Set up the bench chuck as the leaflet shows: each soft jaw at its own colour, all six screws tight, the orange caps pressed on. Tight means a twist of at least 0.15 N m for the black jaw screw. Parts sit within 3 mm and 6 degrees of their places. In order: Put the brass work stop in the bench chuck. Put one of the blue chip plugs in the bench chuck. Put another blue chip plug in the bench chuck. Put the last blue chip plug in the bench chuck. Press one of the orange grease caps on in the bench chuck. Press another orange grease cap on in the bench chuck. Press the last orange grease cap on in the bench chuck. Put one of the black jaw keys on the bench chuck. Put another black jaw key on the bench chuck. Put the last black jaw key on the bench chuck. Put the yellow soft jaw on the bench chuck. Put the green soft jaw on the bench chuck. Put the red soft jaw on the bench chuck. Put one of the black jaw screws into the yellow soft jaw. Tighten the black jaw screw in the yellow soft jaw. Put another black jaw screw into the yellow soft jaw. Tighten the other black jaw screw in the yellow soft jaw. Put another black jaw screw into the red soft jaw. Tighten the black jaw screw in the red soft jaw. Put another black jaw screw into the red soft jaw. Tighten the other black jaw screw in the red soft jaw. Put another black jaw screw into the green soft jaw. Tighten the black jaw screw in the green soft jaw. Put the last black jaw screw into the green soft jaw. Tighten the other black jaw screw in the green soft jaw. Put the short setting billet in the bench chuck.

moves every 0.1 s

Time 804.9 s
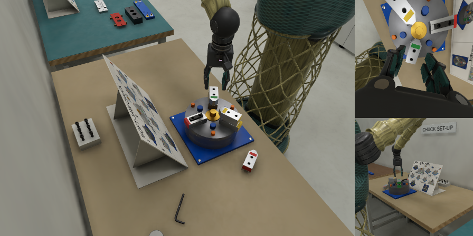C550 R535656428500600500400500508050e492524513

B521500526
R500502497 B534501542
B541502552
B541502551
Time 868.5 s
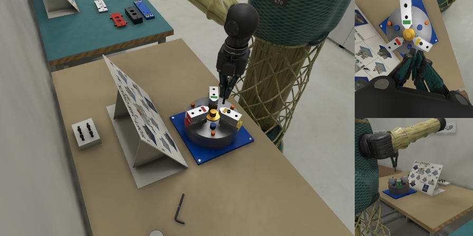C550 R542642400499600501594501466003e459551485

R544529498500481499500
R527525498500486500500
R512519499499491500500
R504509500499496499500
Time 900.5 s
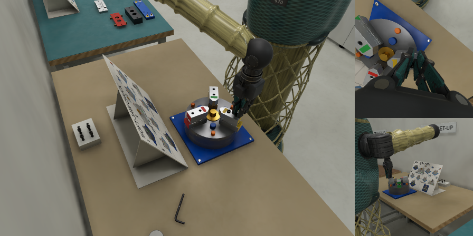C550 R556666403499600500559501419011e466565470

R503500492499550499500e503503496
R502500492499551499500e502502497
R500500492499551500500e502503497
R499500492500551500500e501502498
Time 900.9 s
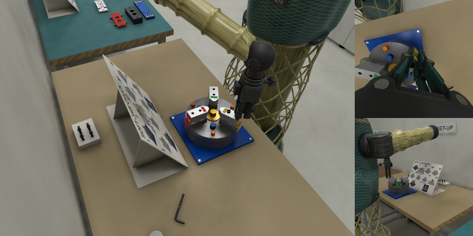C550 R556666399500600500485500401010e467566468

R497500492500551500500e500503499
R496500493499551500500
R494501494499551500500
R493501495499551500500
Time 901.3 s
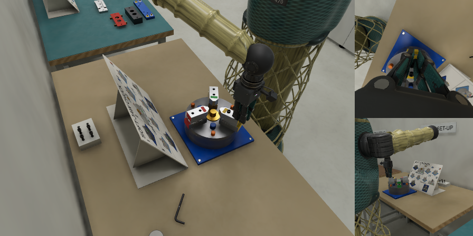C550 R554666396501600500419501441010e467567468

R492501497499551501500e498500503
R492501498500551501500e497500504
R491501500500551500500e496502505
R492501501500549500500e495501506
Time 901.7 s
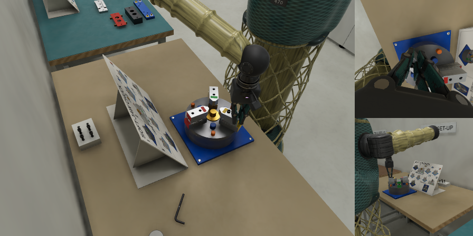C550 R551666395500600500401500515010e466567470

R493501502500540501500e497499504
R495501502500528501500
R497501501500515501500
hold
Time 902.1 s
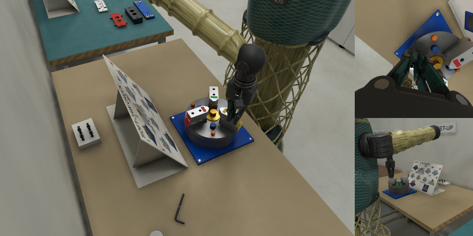C550 R549666396500600500418500557010e465567471

hold
R501501499500488501514
R503501498500476501506
R505501498499463500500
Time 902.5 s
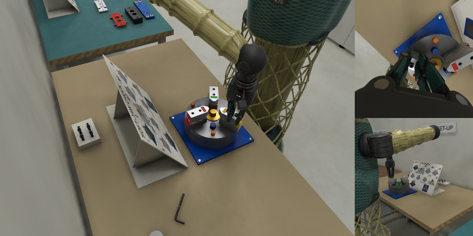C550 R550666396500600500410499543018e465566470

R508500498499453500500e503502496
R509499500500449501500e503503495
R509499502500449501500
R509500503500449500500
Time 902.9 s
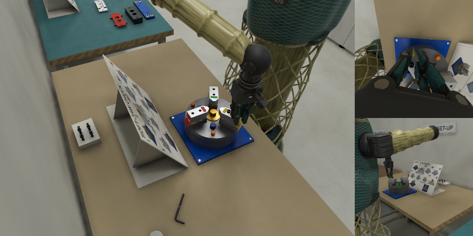C550 R553666395499600500405499470017e467567468

R508501504500449500500
R506500505500449500500e501501499
R505499506500449500500e499501501
R504499508500448500500e500499501
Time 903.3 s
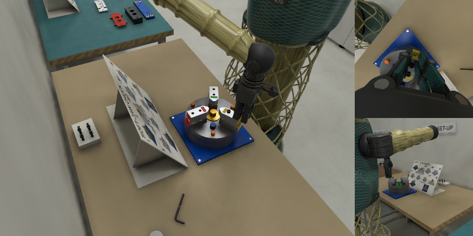C550 R556666398500600500454500411017e467567468

R502500508500448501500e500499501
R501500508500449501500e499500502
R499499508501450500500e497498504
R497500508501449500500e495498506
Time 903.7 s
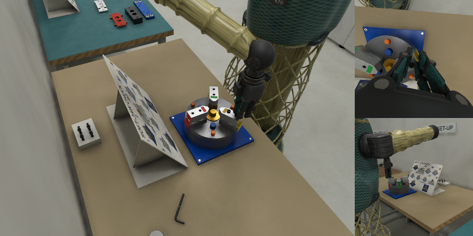C550 R556666401500600500530500405017e466566469

R496500507500450500500e497497505
R496500505500460500500e498497504
R497500503500472500500e498500503
R499500501500485500500
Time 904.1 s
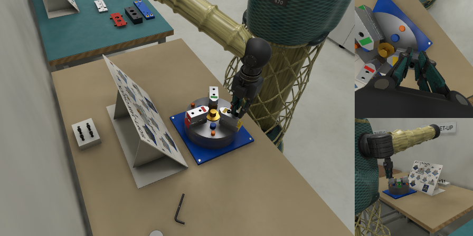C550 R555666404500600500580500439017e465565471

R500500500500495500500
hold
R501500500
R501500500500502500483
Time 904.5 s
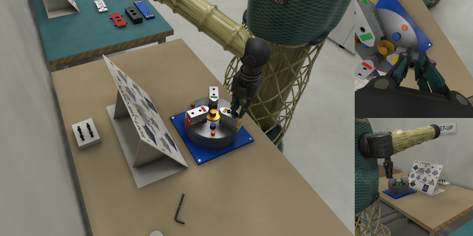C550 R555666404500600500582500443017e465565471

R502500499500511500500
R503500498500523500500
R505500495500536500500e502503496
R505500493500546500500e503505495
